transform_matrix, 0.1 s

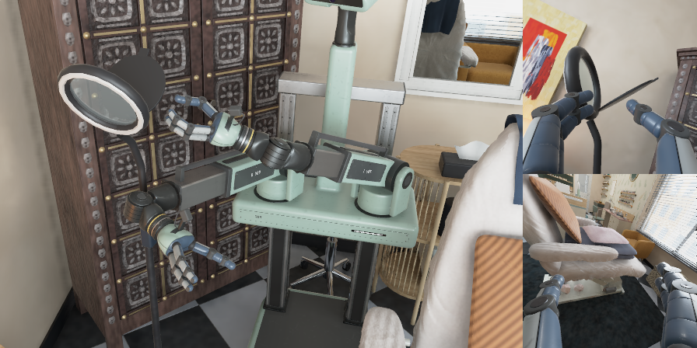R 666 -205 1092, 42 86 -29, 89 -33 32, 126, tips 0 -75 146, 12 74 147, -12 74 147. L 500 -330 1397, 18 -89 41, -95 -4 32, 46, tips 0 32 146, 12 -31 147, -12 -31 147. Camera 1454 57 1772, -87 -17 -47, -21 98 3
right matrix: -0.179 0.888 0.423 0.666 0.393 -0.330 0.858 -0.205 0.902 0.320 -0.290 1.092; gripper: 0.126; thumb: 0.000 -0.075 0.146; index: 0.012 0.074 0.147; middle: -0.012 0.074 0.147
left matrix: 0.265 -0.948 0.179 0.500 0.447 -0.044 -0.893 -0.330 0.854 0.317 0.412 1.397; gripper: 0.046; thumb: 0.000 0.032 0.146; index: 0.012 -0.031 0.147; middle: -0.012 -0.031 0.147

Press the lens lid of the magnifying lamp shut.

right matrix: -0.179 0.888 0.423 0.666 0.394 -0.330 0.858 -0.205 0.902 0.320 -0.291 1.092
left matrix: 0.087 -0.978 0.188 0.448 0.366 -0.145 -0.919 -0.340 0.927 0.148 0.345 1.394
